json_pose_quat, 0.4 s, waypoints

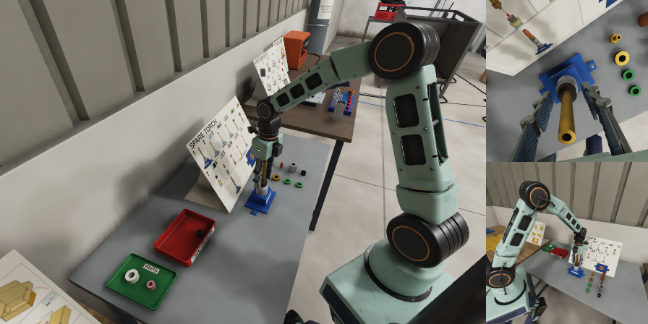R 491 84 113, 0 0 -100, 39 -92 0, 54. Base. Camera -54 491 721, 68 -40 -62, -49 -87 3
{"arm": {"position": [0.491, 0.084, 0.113], "rotation": [0.001, -0.980, -0.197, -0.002], "gripper": 0.054}, "base": [0.000, 0.000, 0.000]}

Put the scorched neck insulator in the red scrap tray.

{"arm": {"position": [0.491, 0.084, 0.109], "rotation": [0.001, -0.980, -0.197, -0.004], "gripper": 0.027}}
